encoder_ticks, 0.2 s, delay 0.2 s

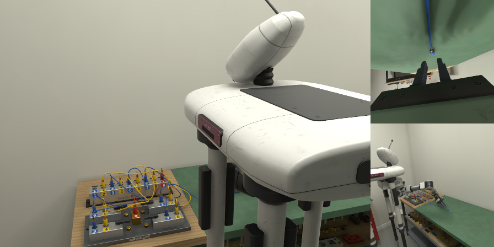R joints 61 106 -122 114 55 -91 -40, 690 -269 58, 14 -76 -64, 98 18 1, 26. Torso joints 668. Base. Camera -575 418 774, 92 -25 -29, -27 -96 -2
2745,3251,656,3350,2670,1017,1594,26,668,0,0,2048

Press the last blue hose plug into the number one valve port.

2758,3236,637,3312,2644,1052,1570,26,668,0,0,2048
